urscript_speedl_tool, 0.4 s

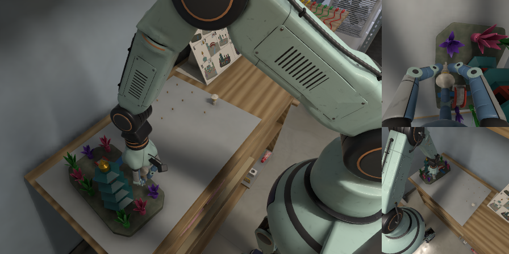R -143 680 401, -2 100 -8, -94 -4 -34, 12, tips 0 -14 146, 12 7 146, -13 8 146. Base. Camera 1516, 0 75 66, 100 0 0

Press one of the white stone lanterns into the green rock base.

speedl(in_tool([0.003, 0.007, 0.032, 0.00, 0.00, 0.00]), a=5)
rq_move(255)
set_thumb([0.000, 0.000, 0.000])
set_index([0.000, 0.000, 0.000])
set_middle([0.000, 0.000, 0.000])
set_base([0.000, 0.000, 0.000])
